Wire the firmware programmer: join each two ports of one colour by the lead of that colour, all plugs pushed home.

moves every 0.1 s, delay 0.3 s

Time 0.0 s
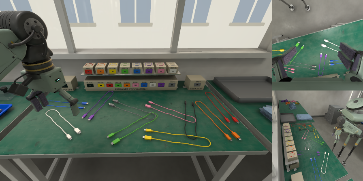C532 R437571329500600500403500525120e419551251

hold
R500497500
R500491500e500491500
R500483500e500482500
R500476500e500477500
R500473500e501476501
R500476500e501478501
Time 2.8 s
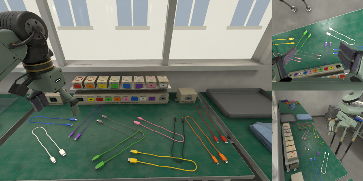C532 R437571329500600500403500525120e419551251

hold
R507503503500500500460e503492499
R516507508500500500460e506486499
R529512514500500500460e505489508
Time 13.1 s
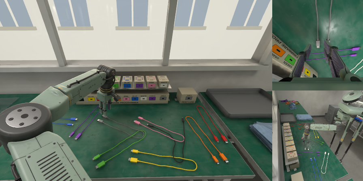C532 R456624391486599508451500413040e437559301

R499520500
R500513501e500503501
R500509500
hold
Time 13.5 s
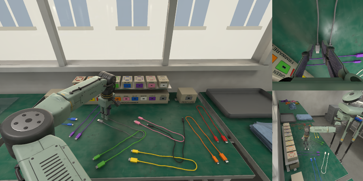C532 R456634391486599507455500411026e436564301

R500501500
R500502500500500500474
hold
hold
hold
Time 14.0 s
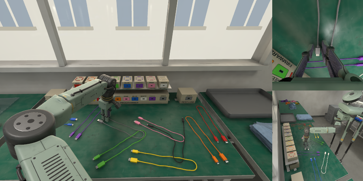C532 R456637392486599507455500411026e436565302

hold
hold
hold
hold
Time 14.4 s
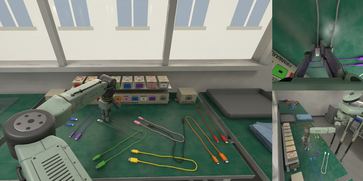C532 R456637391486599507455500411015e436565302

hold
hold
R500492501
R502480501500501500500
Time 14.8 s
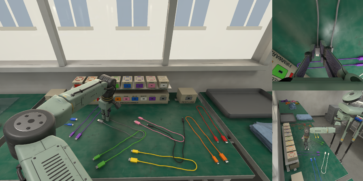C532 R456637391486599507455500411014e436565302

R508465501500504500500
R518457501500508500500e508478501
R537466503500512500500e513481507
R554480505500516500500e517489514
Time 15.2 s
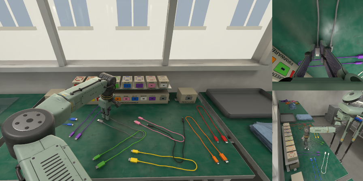C532 R456633391486599507454500411014e436564302

R561492506499520500500e520496519
R562498505499523500500e520501520
R563499505500524500500e521502520
R561500506500524500500e523503520
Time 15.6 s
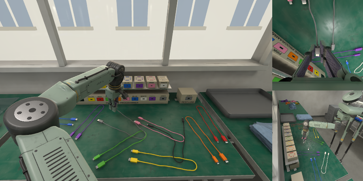C532 R471619393488599510439500420014e441557305

R562500506500525499500e525504520
R563500506500525499500e528505521
R562500505501524500500e530506521
R561501506501522500500e533505520
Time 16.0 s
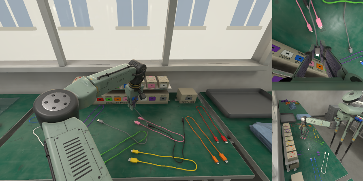C532 R502618395492599513413499451014e454558316

R561502508500519499500e538506520
R557504511500515499500e542507520
R545510519500510500500
R532514526501507500500
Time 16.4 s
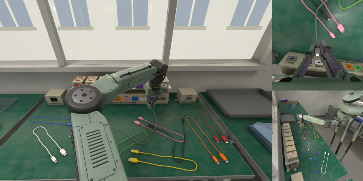C532 R526618397496599515402499481014e465559323

R517517528
R504514526
R499510519
R498506511
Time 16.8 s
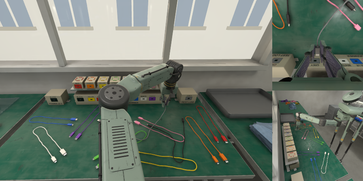C532 R546622405499599515400500498014e484564331

R499503505
R499501502
hold
hold
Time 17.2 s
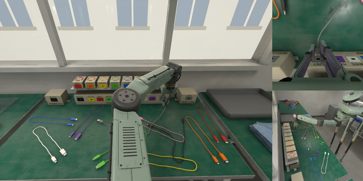C532 R548627413500599516400500499014e491569333

hold
R499499504
R498500508
R498500509
R499500508
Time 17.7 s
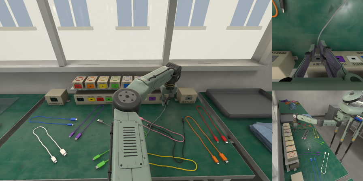C532 R547627414500599516400500498014e492569333

R500500506
R500500505
R500500505
R500500506
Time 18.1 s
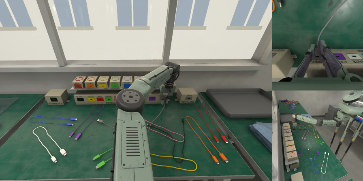C532 R547627417500599515400500498014e495570334

hold
hold
hold
R499500505
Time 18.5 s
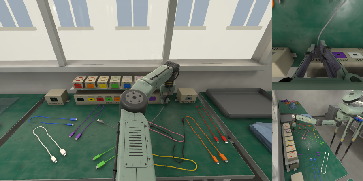C532 R547627419500599515400500498014e497571334

R499500508
R499500509
R499500509
hold
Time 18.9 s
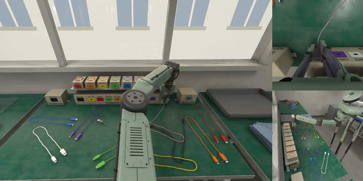C532 R547627420500599515400500499014e500572335

hold
R499500503
R499500499e489495499
R499500498e492495500
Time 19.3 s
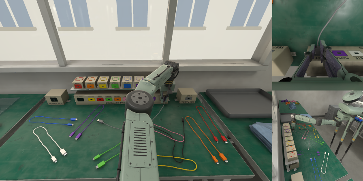C532 R547627421499599514400500498014e502572335

hold
hold
R500500500500500500500
hold
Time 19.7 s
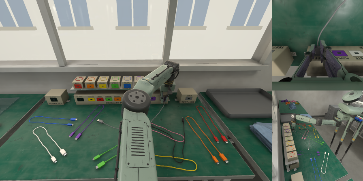C532 R547627420500599516400500499014e499571334

hold
hold
R500500499500500500510
hold
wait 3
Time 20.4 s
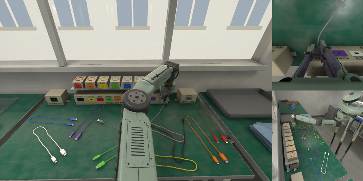C532 R547627420500599516400500499016e499571334

hold
R499492495
R495484489499499500516
R483481477499496500500
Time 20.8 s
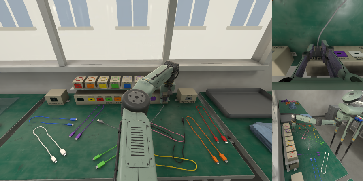C532 R547627420500599516400500499024e499571334

R471485466500492500500e446482487
R462491459499484500500e442481482
R457495457498476499500e445485479
R457499458498471499500e451487477
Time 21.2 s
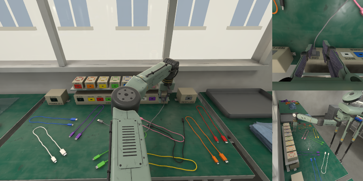C532 R542621413499599516400500494035e491567333

R457501458498468499500e457486475
R459501459498465499500e462486474
R459502460497462499500e465488473
R460503461497461499500e467495474
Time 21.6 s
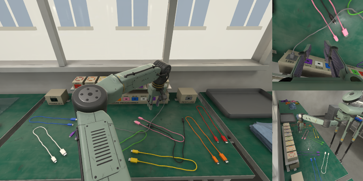C532 R522619393494599513411501454040e462558321

R461503462498461499500e465506474
R461503463498461498500e466505471
R460504463498461498500e469498467
R460504462499462499500e471494463
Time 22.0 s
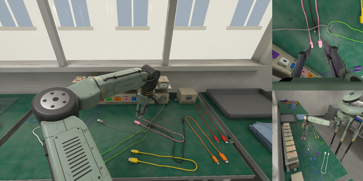C532 R507620378490599507444501417040e450555312

R460504461499462499500e472492458
R459504460499463498500
R457504459499465499500
R458503460500470499500
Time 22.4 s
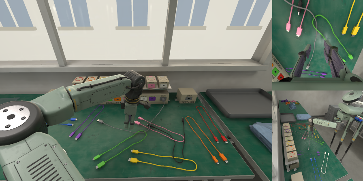C532 R490622362490600501497501400040e436555297

R458503460500474499500e481495445
R465503465500481499500e488495453
R471503471499487500500e492496461
R480502481499493500500
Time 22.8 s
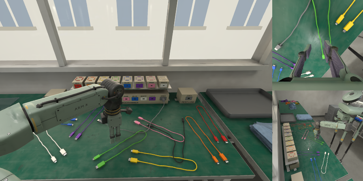C532 R469624342494600497549501413040e422552270

R487501488
R495500495
hold
R500500500
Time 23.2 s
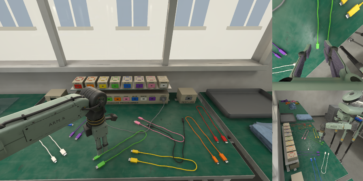C532 R460625333495600496560500420040e420552258

hold
hold
R499508500500500500483
R498517499
R497523499500501500500
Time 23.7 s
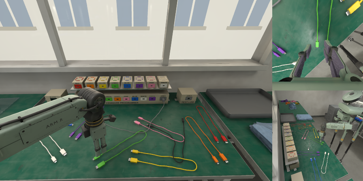C532 R459624332494600496560500420040e420552256

R497524499
R499520499
R500514500
R500508500
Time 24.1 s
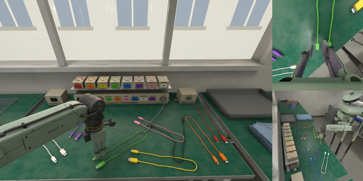C532 R458634332494600496559500419023e418557257

R500504500
hold
R500501500500500500477
hold
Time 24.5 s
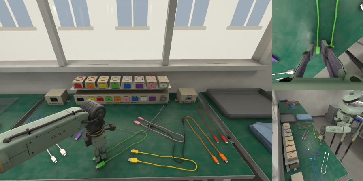C532 R458638332494600496559500419023e418559257

hold
hold
hold
hold
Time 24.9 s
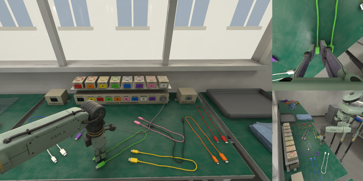C532 R458638332494600496559500419013e417559257

hold
hold
hold
hold
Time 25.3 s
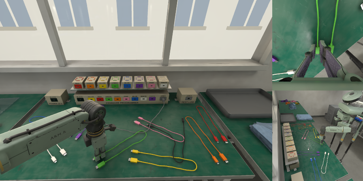C532 R458638332494600496559500419012e417559258

R500492500e502493498
R500483502500501500500e503489498
R499476513500504500500e504490506
R498475525500508500500e505493517
R497480534500514500500e505498525
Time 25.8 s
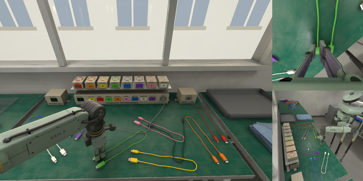C532 R458636332494600496559500419012e418558257

R496486538500519500500e506502530
R497491541500523500500
R497495541500525500500
R497498542501527500500
